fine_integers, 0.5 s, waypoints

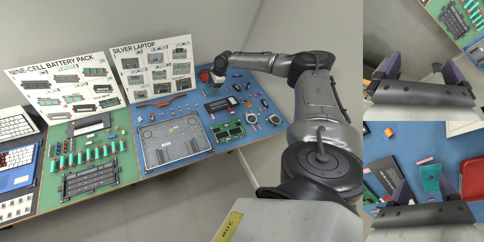R 446 -585 70, 7 14 -99, 82 -58 -3, 66. L 511 403 417, 0 0 -100, 0 -100 0, 94. Base. Head -48 62. Camera 203 -48 694, 31 -35 -88, -74 -67 0
44580,-58537,6980,-27025,-13987,-1897,6580,51098,40286,41670,31405,7,5,9400,0,0,0,-8376,10812

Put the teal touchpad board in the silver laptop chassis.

44536,-60184,6100,-27063,-13994,-1881,6580,51106,40297,41672,31404,9,5,9400,-4,0,0,-8365,10810
